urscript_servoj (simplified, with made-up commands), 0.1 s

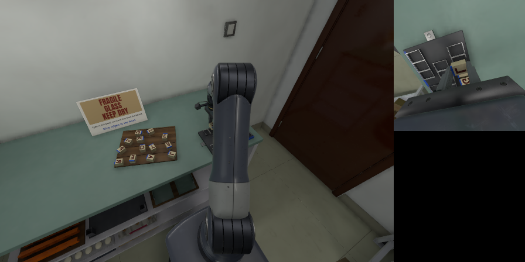R joints 27 45 73 0 61 64, 526 -235 921, 1 0 -100, 100 -1 1, 34. Torso joints 496. Base. Head -26 47. Camera 13 117 1522, 61 -31 -73, -45 -90 0
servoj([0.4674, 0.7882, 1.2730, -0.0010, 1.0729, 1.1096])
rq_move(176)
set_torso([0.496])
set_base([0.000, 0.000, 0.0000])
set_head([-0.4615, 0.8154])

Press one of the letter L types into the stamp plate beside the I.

servoj([0.4637, 0.8039, 1.2787, -0.0010, 1.0519, 1.1133])
rq_move(199)
set_base([0.000, 0.000, -0.0002])
set_head([-0.4586, 0.8153])
